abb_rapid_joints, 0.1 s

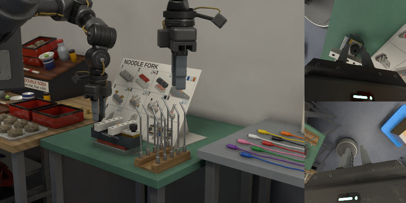R joints 138 53 -130 117 -78 24 -23, 440 -401 351, -1 0 -100, -17 -99 0, 28. L joints 88 38 -113 122 -70 -14 127, 408 256 103, 0 0 -100, 71 70 0, 34. Torso joints 828. Base. Camera 65 -1295 549, 32 92 -24, 94 -33 0
T_ROB_R: MoveAbsJ [137.7,53.0,-130.5,117.2,-77.9,24.0,-23.3], vmax, fine, tool0;
T_ROB_R: g_MoveTo 27.9;
T_ROB_L: MoveAbsJ [88.0,38.3,-112.7,122.1,-70.3,-13.6,126.5], vmax, fine, tool0;
T_ROB_L: g_MoveTo 33.8;
Set_torso [828.3];
Set_base [0.0,0.0,0.0];

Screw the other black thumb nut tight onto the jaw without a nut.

T_ROB_L: MoveAbsJ [87.0,38.7,-110.9,122.1,-71.5,-13.8,157.0], vmax, fine, tool0;
T_ROB_L: g_MoveTo 34.3;
Set_base [-0.1,0.0,0.0];
